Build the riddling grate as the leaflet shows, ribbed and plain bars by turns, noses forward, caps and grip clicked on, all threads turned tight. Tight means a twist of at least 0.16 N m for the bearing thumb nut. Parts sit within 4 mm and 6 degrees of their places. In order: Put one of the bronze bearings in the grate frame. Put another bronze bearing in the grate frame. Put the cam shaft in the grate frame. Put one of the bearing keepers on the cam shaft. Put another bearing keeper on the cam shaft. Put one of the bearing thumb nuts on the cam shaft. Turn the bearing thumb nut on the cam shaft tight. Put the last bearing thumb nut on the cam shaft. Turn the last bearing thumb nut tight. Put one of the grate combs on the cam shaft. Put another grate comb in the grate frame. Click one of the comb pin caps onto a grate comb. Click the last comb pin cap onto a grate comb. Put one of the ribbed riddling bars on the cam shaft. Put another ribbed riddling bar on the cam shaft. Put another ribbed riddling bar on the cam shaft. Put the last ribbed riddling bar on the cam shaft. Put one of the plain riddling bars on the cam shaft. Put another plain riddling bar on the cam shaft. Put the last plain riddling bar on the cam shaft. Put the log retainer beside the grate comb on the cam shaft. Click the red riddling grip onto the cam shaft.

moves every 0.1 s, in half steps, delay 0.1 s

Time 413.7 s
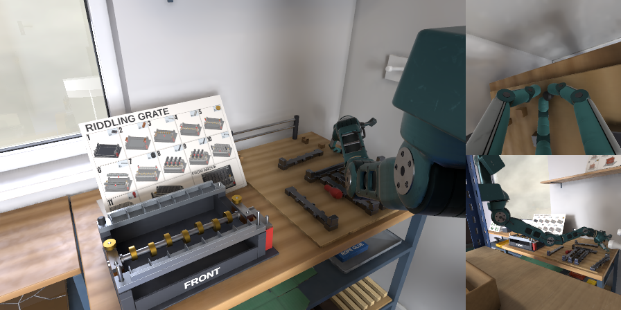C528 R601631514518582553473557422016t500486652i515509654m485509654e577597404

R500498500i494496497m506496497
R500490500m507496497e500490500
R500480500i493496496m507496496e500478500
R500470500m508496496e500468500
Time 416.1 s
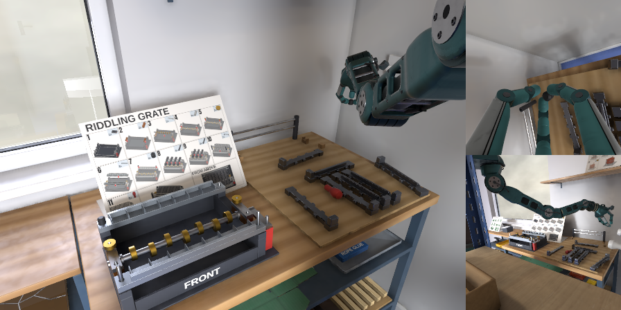C528 R602582514518582553473557422015t500485652i514508653m486508653e577551405

R500458500e500458500
R500456500m514492492e500456500
R500456500i485491492m515491492e500456500
R500458500e498458499
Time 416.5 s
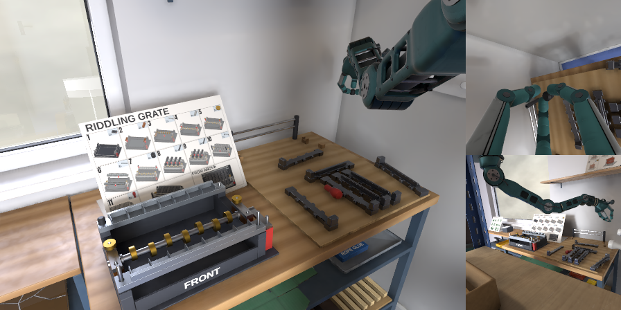C528 R602573514518583553473556422015t500485652i514508653m486508653e577542405

R501466498e498460499
R500474500e498462499
R500484500i484491491m516491491e498474499
hold
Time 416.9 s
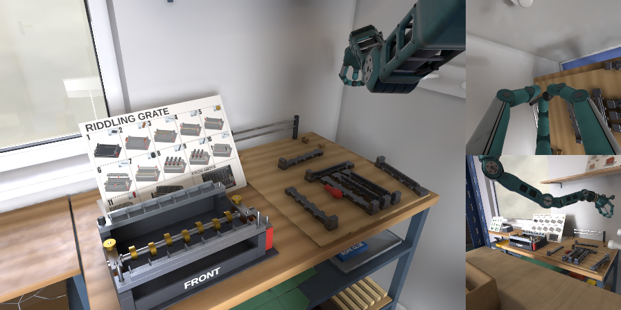C528 R602567514518583553473556422015t500485652i514508653m486508653e577533404

hold
R500498500i483490491
Rm517490491
Ri483490490
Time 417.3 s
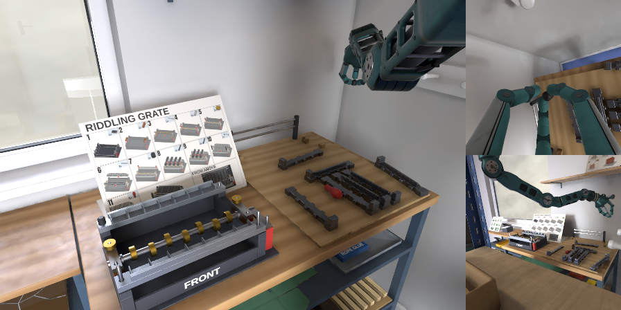C528 R602566514518583553473556422015t500485652i514508653m486508653e577532404

Rm517490490
R498498499i482490490
R496492494m518490490
R488486486m518490489
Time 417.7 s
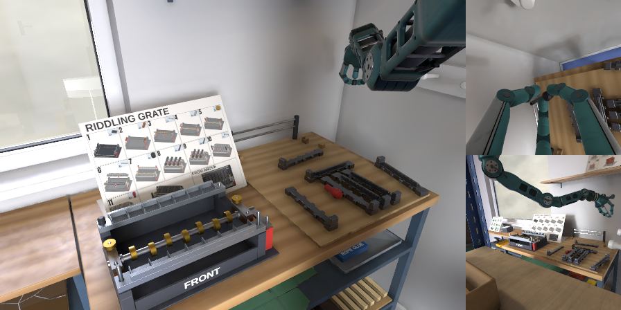C528 R601566514518583553473556422015t500485652i514508653m486508653e577532404

R475484472498498499500i482490489
R462486457i482489489m518489489
R442492442500496500500
R426494434500494500500i481489489m519489489
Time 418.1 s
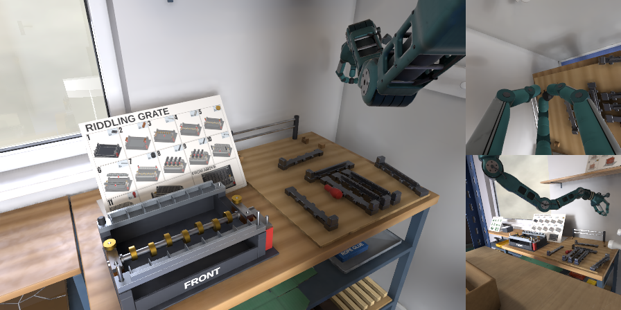C528 R596563507518583553474556422014t500485652i514508653m486508653e574539400

R414496431500494500500i481489488
R412498432500494500500m519489488
R409502433
R409504433498496499500i480489488
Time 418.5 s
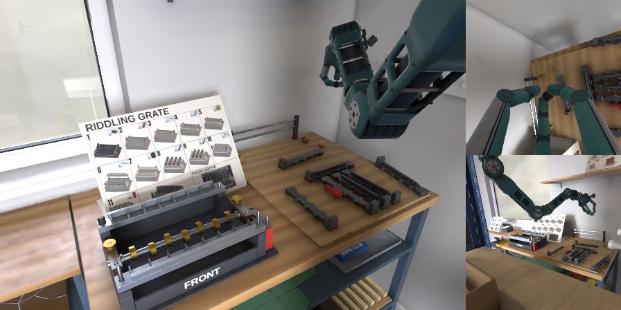C528 R578562493516582555477557421014t500485652i514508653m486508653e567551389

R408508436498496499500m520489488
R408514436500496500500
R405522437500496500500i480488487
R407528438m520488487
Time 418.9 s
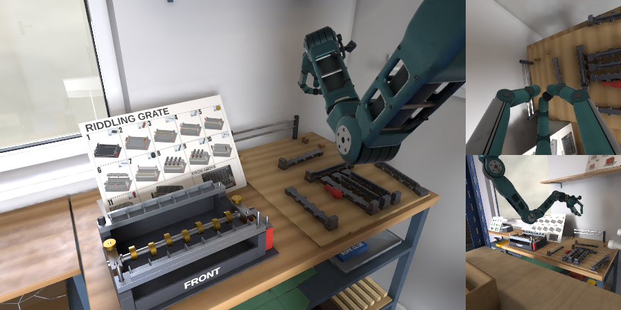C528 R559564480514582555480557421014t500485652i514508653m486508653e559558378

R410534442497496501500
R413540445i479488487
R414550446500496500500
R418558447500496500500
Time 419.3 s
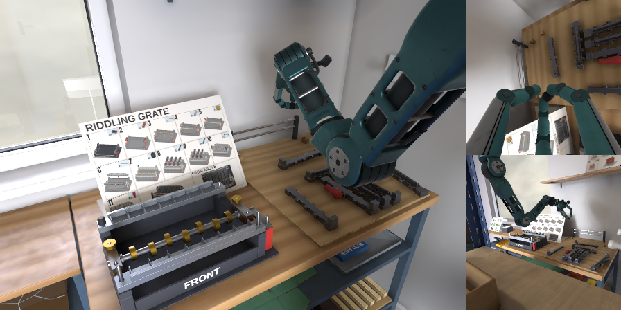C528 R540572468513582555481557420014t500485652i514508653m487508653e553562368

R423566452500496500500m521488487
R426572453500496500500i479488486
R433582458
R441590464499496502500i478487486
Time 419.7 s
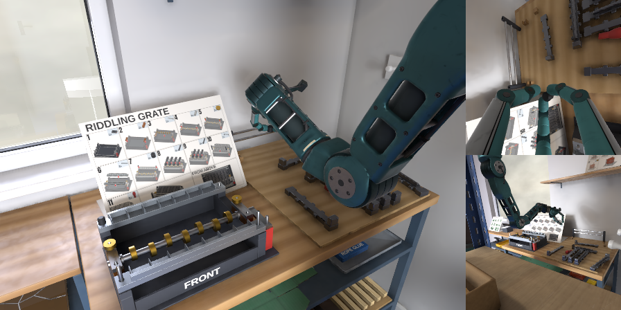C528 R524586457512582556484557420014t500485652i514508653m487508653e550565359

R452598471499496502500m521488486
R461602475500496500500
R469604480500496500500m522487486
R478602486499496502500
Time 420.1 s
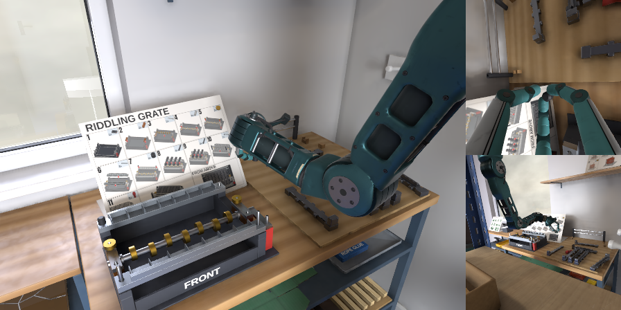C528 R514607451511582556486557419014t500485652i513508653m487508653e549566355

R486590492499496502500i478487485
R493576497
R496556498i477487485
R498540499
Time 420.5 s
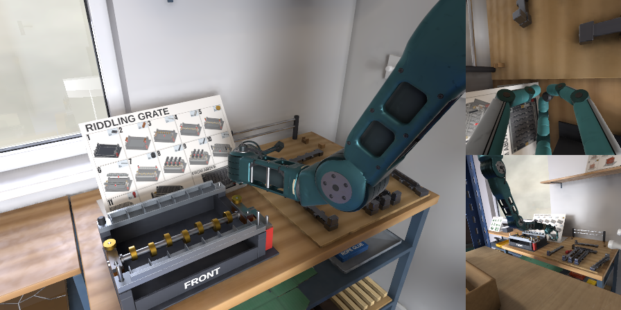C528 R512624450509582556487557419014t500485652i513508653m487508653e546565357

R500520500
R500508500
Rm523487486
Rm523487485
R500500500i476486484
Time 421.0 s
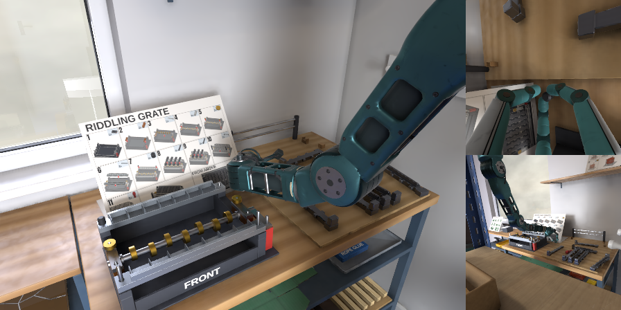C528 R511628450509582556487557419014t500485652i513508653m487508653e544564358

R500504500
R498506499498500499500
R498508499
R498510499m524486485
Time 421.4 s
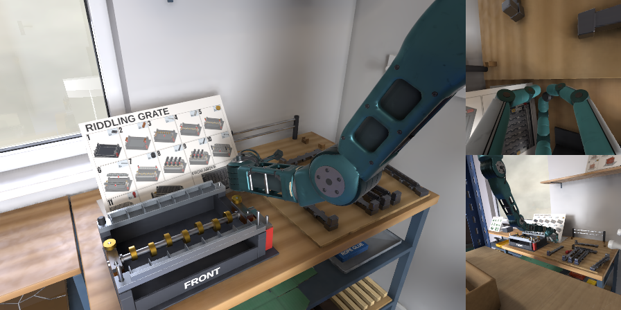C528 R511629450509583556487557418014t500485652i513508653m487508653e544564359

R500512500
R500510500
R500510500
R500510500m524486484
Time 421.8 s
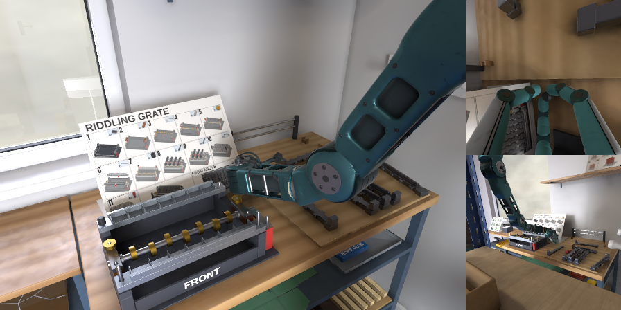C528 R511631450509583556487556418014t500485652i513508653m487508653e543563360

R500510500i475486483
R500510500
R500510500
R500510500m525486484
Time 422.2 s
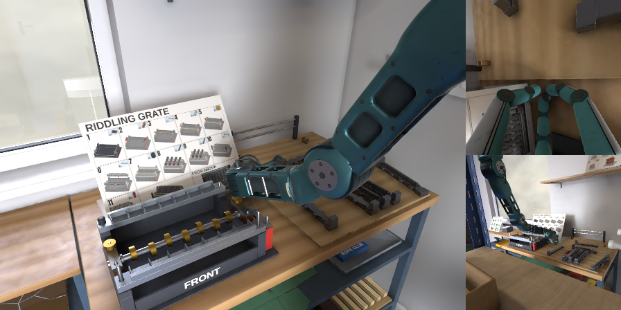C528 R511634450509583556487556418014t500485652i513508653m487508653e542562361

hold
R500500500m525486484
Ri475485483
hold
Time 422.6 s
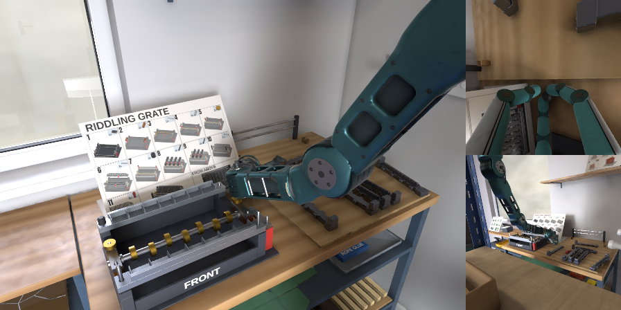C528 R511634450509583556487556418014t500485652i513508653m487508653e541562362

hold
Rm525485483
Ri474485482
hold
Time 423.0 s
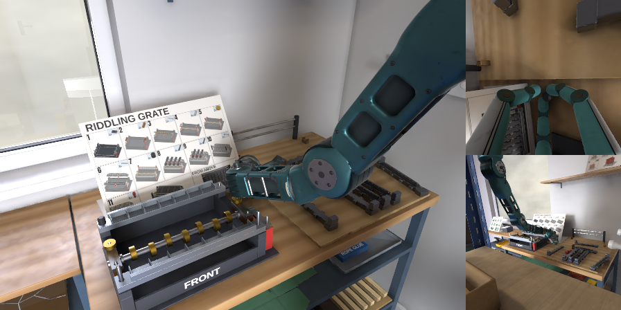C528 R511634450509583556487556418014t500485652i513508653m487508653e542562361

Rt500497500i477487483m522487484
Rt500492500i482490485m517490486
Rt500492500i483490485m516491486
Ri485491486m515491487
Ri486492488m514492489
Ri487493490m513492490
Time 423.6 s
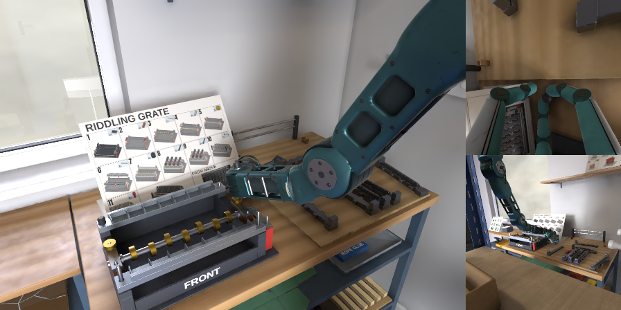C528 R511634450509583556487556418019t500478652i513508649m486508650e542562361

R500496500i488493492m512493492
R500486500i489494494m511493494
R503476499497500501500t500499500i491495495m509495495
R502470501493502501500i492496497m508495496
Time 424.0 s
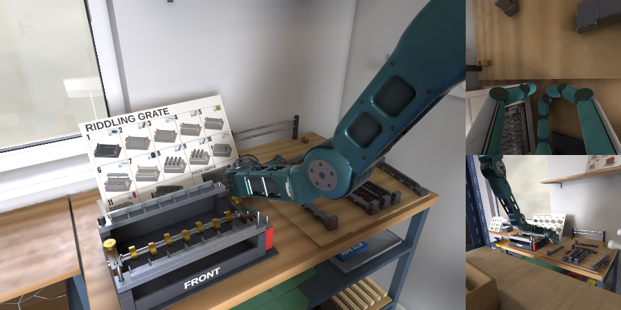C528 R511633450509583556487556418020t500477652i513508648m486508648e542562361

R501470503486506503500i494496498m507496497
R501474503472510505500i495497498m506496498
R500480504459512509500i496497499m505497499
R498482506451514512500i497498499m504498499
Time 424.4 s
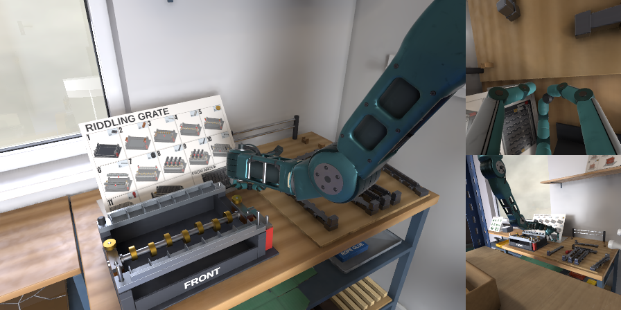C528 R511627450509588546483547413022t500476652i514508649m486508649e544563361

R500482504449516513500i498499500m503498500
R501482503453514513500i498499500m502499500
R500488500460510511500i499500500m501500500
R501498498475508507500i500500501m499500500
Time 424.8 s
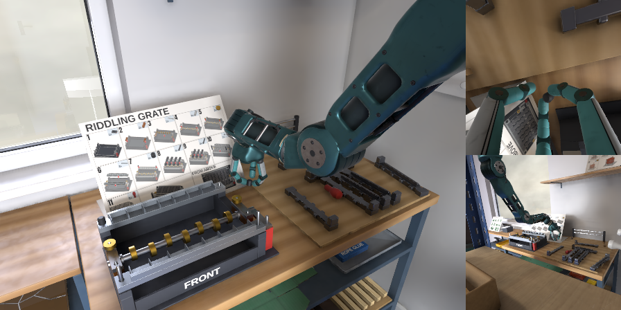C528 R511624450504599513471513405023t500476652i515509651m485509650e541557372

R502506496488504503500i501501500m499501500
R502508496i502501501m498501501
Ri502501500m497501501
Ri503502501m496502501
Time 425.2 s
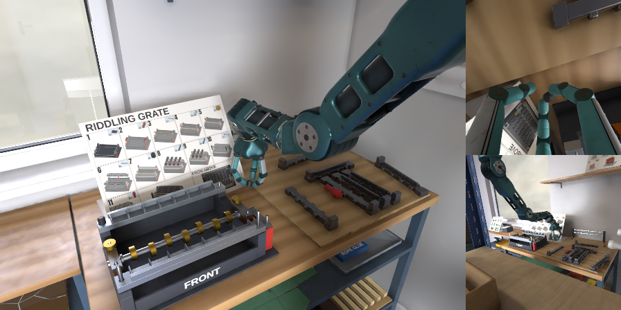C528 R511624449501600501467501405025t500476652i517510651m484509651e540554377

Ri503502501
hold
hold
Rm499501501
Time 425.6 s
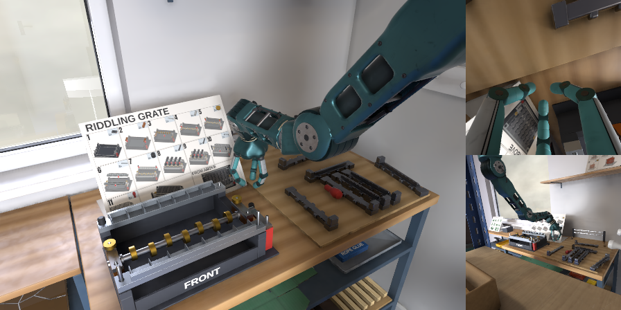C528 R511624449501600501467501405030t500476652i520511652m480511652e540554377

hold
hold
hold
R500488500500508500500
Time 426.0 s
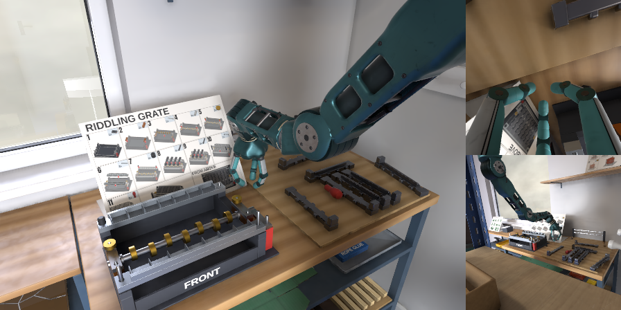C528 R511624449501600501467501405031t500476652i520512652m479512653e540554377

R500472500500516500500
R498456499500528500500
R500448500500536500500
R500446500498540499500
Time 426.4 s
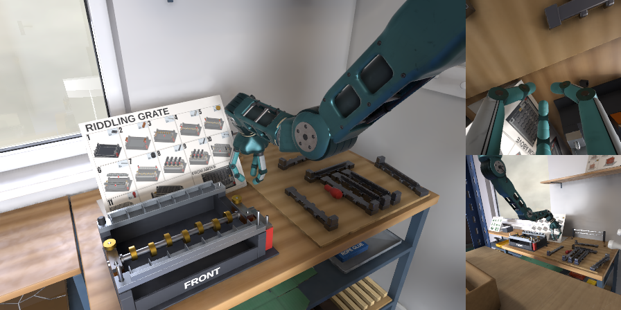C528 R511619449500600501457501410031t500476652i520512652m479512653e539553377

R500448500498538499500
R498458499500528500500
R498468499500518500500
R501484498
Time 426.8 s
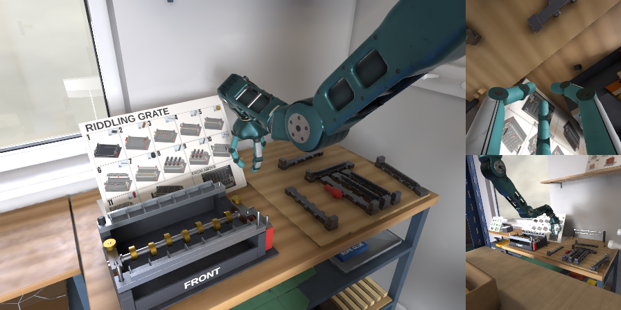C528 R511609449500600501436501424031t500476652i520512652m479512653e536551380

hold
hold
hold
hold
hold
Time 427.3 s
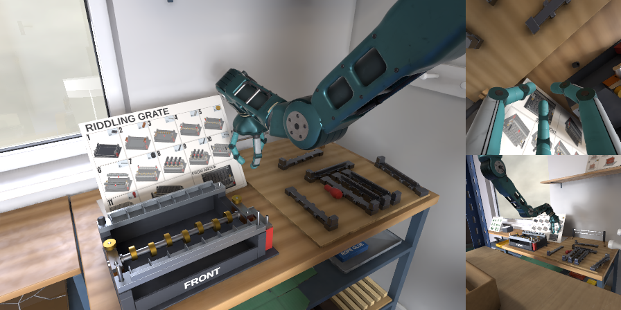C528 R511607448501600501433501426031t500476652i520512652m479512653e536550380

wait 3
R499496493500494500500m501499500
R496492485501488503500t500501500
R492494483503476503500
R486496487504464506500
R481502489503452508500
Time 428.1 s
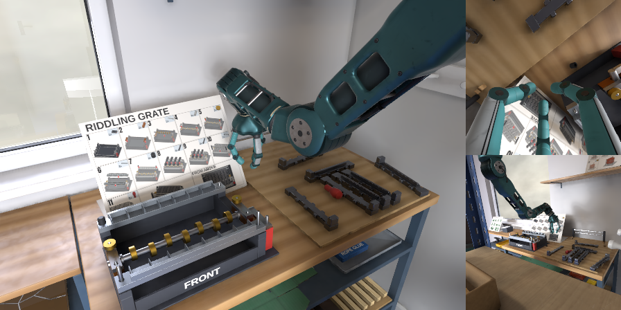C528 R510606446499600502440501420030t500477652i520512652m480512653e537553377

R480508487503444508500
R491522470502440510500
R504536450502438512500
R519548434502440512500
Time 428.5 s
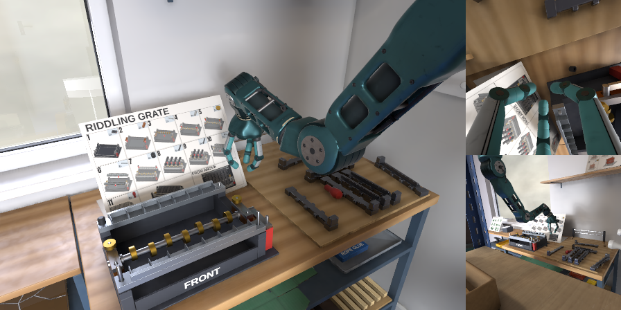C528 R506608443493600502474500403030t500477652i520512652m480511653e542559370

R528554429500444511500
R527554442499454508500
R519548460499464506500
R509540480500480504500
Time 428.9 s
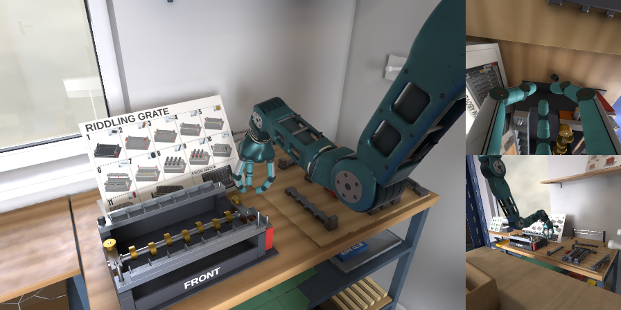C528 R511618429486599498514500401030t500477652i520512652m480511653e554567356

R504534491499492502500
R501518498
hold
hold
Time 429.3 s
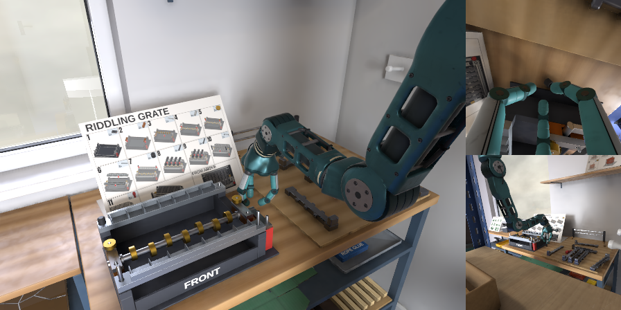C528 R512625427485599496523500403030t500477652i520512652m480511653e556568353

R502506501
R502516501
R501524503
R503528503
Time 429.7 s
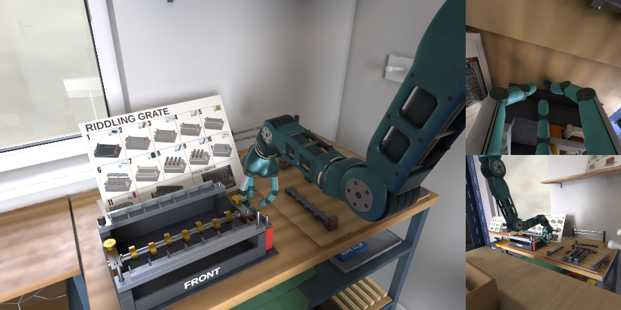C528 R512626427485599496523500403030t500477652i520512652m480511653e556568353

R504528502
R502526501
R500520500
R500514500
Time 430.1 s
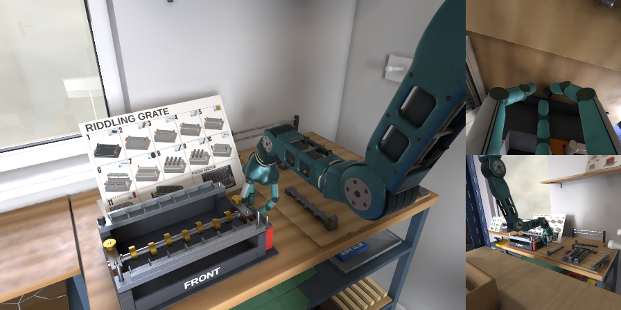C528 R513632427485599496523500403030t500477652i520512652m480511653e556568354

hold
hold
hold
Rt500505500i496498500m505497500
hold
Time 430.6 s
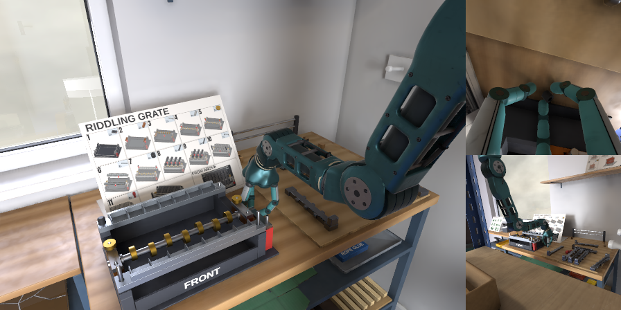C528 R513634427485599496523500403030t500477652i520512652m480511653e556567354

Rt500505500i496498500m505497500
Rt500505500i496497500m505497500
Ri496497500
Rt500502499i496498498m505497498
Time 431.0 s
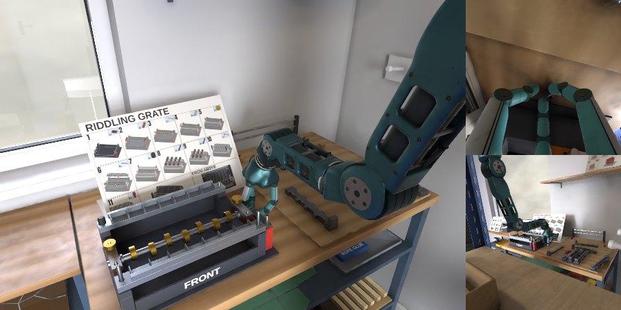C528 R513634427485599496523500403019t500483652i517510653m485509653e556567354

Rt500505496i491495494m510494493
Rt500501500i496498499m502499499
Rm501499499
Ri495497500m501499500
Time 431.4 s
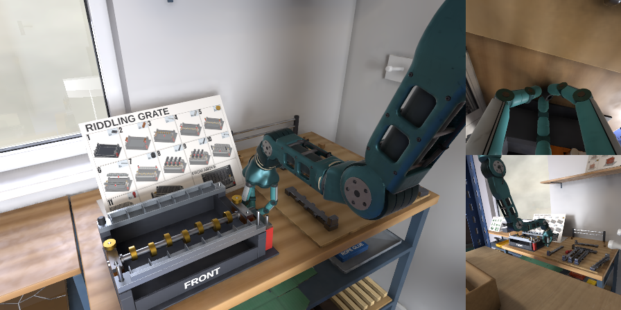C528 R513634427485599496523500403014t500488650i516509652m487507652e556567354

Rt500499501
Ri494497498m503498499
hold
Ri494496498m504498499
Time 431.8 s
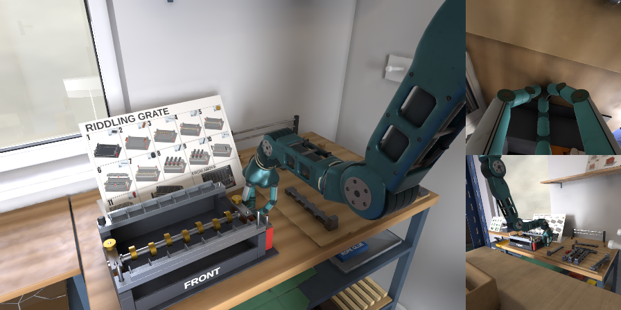C528 R513634427485599496523500403016t500486652i515509654m485508653e556567354

Rm505497499
Ri493496497m505497498
Rm506497497
R500496500
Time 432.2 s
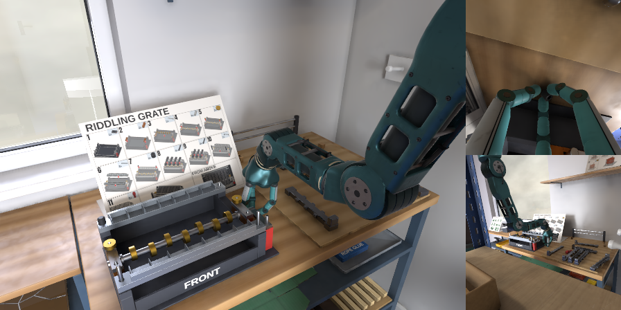C528 R513634427485599496523500403015t500486653i514508654m485508654e556567354

R500486500m506496497
R500478500503502499500i492496496m507496497
R503474499509504499500
R511474500520506500500m508496496
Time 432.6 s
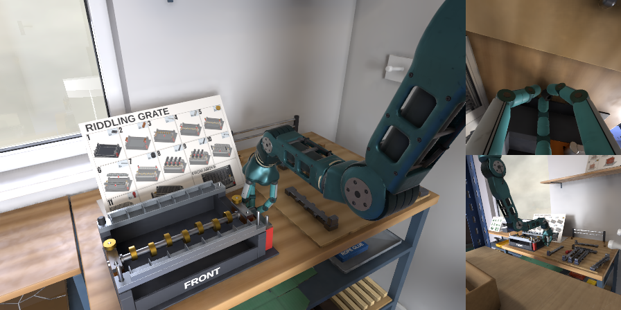C528 R513631427485599497523501403015t500486653i514508654m485508654e556568353

R520474504529508499500i492495496
R529478508534510497500m509495496
R535484509536512498500i491495495m509495496
R535490509536512498500m509495495
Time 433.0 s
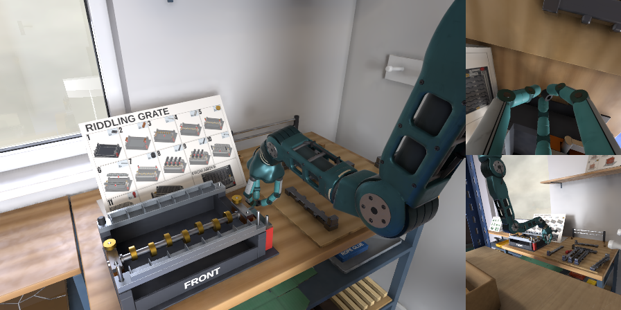C528 R517626428486598516517518403015t500486653i514508653m486508653e560570345

R534496508536512498500
R529500508536510498500i491495495m510494495
R525504507533508499500
R522502505529508499500i490494494m510494495
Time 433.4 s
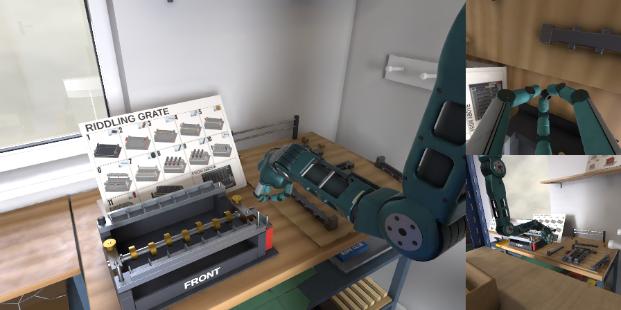C528 R524624431490591541510542410014t500486653i514508653m486508653e566571335

R522502505524508499500
R521502507524508499500
R519504506524508499500i489494494
R520504504525508498500m511494494
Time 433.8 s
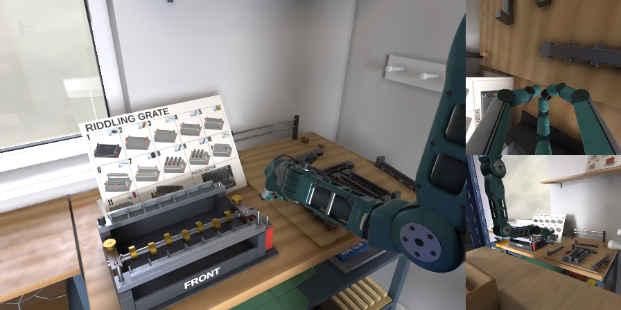C528 R528625432493581558505558419014t500486653i514508653m486508653e568570331

R519504506525508498500
R519508506522508499500
R517510507522506501500i488493494m511493494
R513512506518504499500
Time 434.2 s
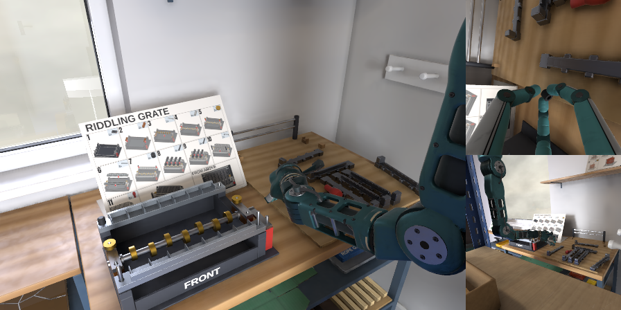C528 R533626434497571571502571429014t500486653i514508653m486508653e569570331

R509510504513504499500m512493494
R506506502509502499500
Ri487493494
hold
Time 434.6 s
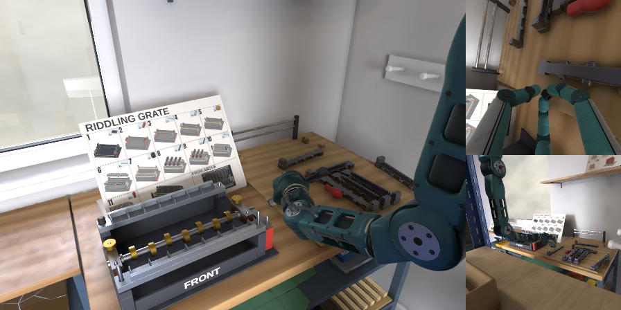C528 R535627435499563578501578437014t500486653i514508653m487508653e567571333

Rm512493494
Ri486492493m513493493
R500502500
R500506500
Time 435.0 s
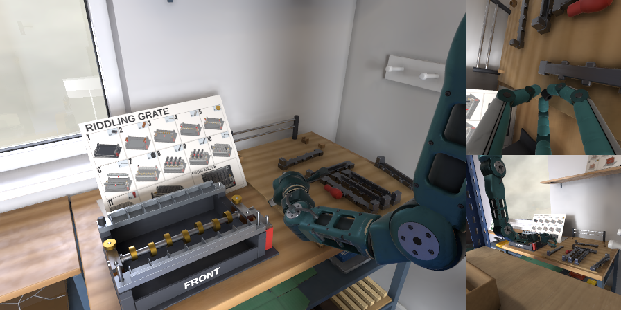C528 R535628435499563578501578437014t500486653i514508653m487508653e567571333

R500510500
R500510500i486492492m513492493
R500510500i485492492
R500510500m514492493
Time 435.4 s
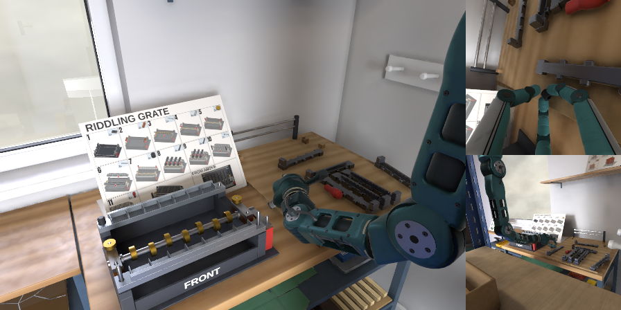C528 R535629435499563578501578437014t500486653i514508653m487508653e567571333

R500510500i485491492
R500508500
Rm514492492
R500502500i484491491
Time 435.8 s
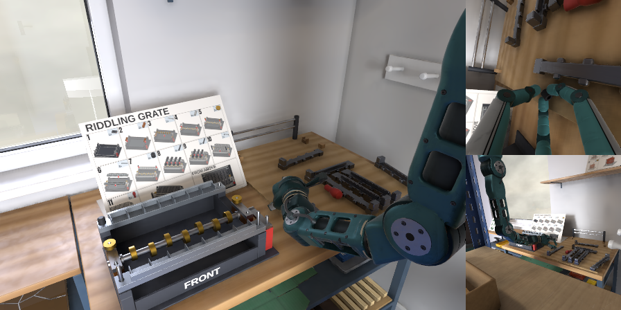C528 R535631435499563578501578437014t500486653i514508653m487508653e566571335

hold
Rm515492492
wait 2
Rt500495500i488493491m510494492
Rt500492500i491495492m507496493
Rt500493500i493496492m506497493
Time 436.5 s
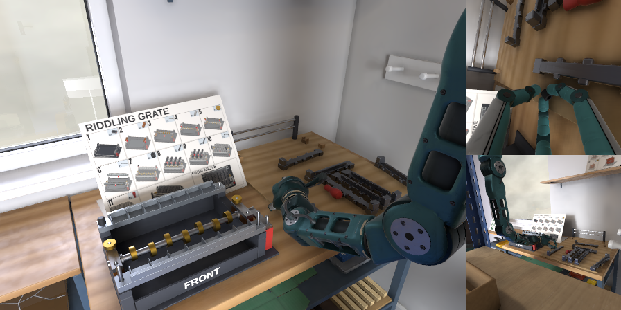C528 R535631435499563578501578437014t500485653i513508653m487508653e566571335

Ri494496494m505497494
Ri495497495m505497495
Ri496498497m504498497
R500500500497502501500i497498498m503498498
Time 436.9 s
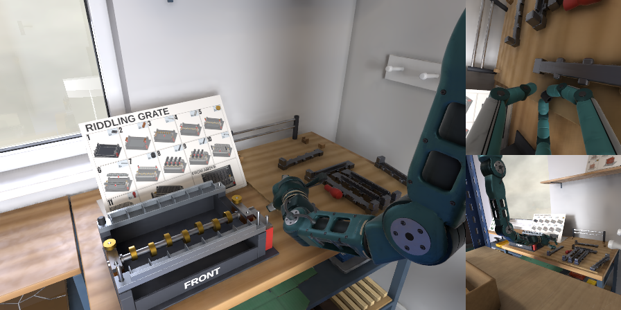C528 R535631435499563578501578437020t500478653i514508649m485508649e566571335

R499500502493500501500i497499499m503499499
R500498504487498499500i498499500m502499500
R502498505483498499500i499499501m501499501
R500496504478500499500i500500501m500500501
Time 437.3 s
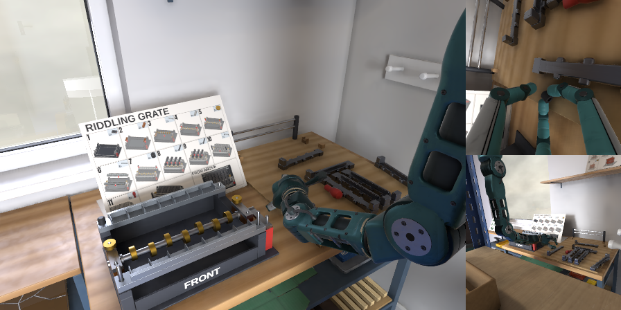C528 R535631435499566575501575434021t500478653i514508649m485509649e566571334

R499496506477500499500i500500501m500500501
R499496508477498499500i501500501m499500501
R499498508478498499500i501501501m499501501
R499498506478498499500i502501501
